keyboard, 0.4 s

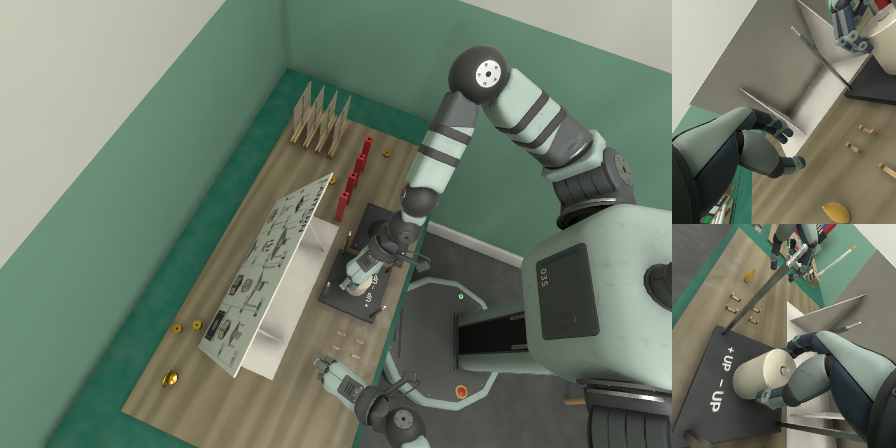R 121 787 184, 0 100 1, -79 1 -61, 52, tips 13 4 105, 20 69 105, 6 69 105, -8 36 47. L 53 770 -12, -26 95 17, 79 31 -53, 30, tips 12 -18 105, 20 -60 106, 6 -60 106, -8 -34 55. Base. Camera 880, 8 92 38, 100 -8 0

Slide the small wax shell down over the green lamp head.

R> x14 thumb -1 -9 0 index 0 4 1 middle 0 3 0 L> d3 f5 s5 k1 q1 l2 z4 thumb 0 2 0 index 0 -3 0 middle -1 -3 0
